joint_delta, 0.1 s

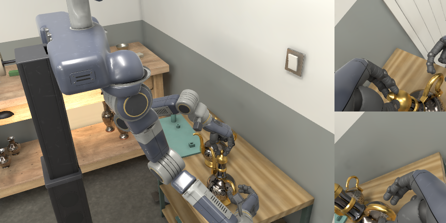R joints -5 21 80 52 44 -101 -46, 429 -216 129, 4 97 -26, 100 -4 0, 30, tips 15 24 124, 24 69 126, 7 69 125, -10 40 66, -21 39 59. L joints -25 23 -27 92 -8 -77 28, 433 -111 233, 3 -1 -100, -91 42 -3, 7, tips 15 -36 124, 23 -58 125, 5 -59 124, -10 -43 56, -22 -42 51. Torso joints 713. Base. Camera -113 -956 969, 33 81 -49, 91 -40 -6

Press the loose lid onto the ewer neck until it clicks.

R500500500500500500500501t500500500i500500499m500500500r500500500l500500500 L501499500500500502499493t502486495i499507498m500506497r500500500l500500500 B500500500
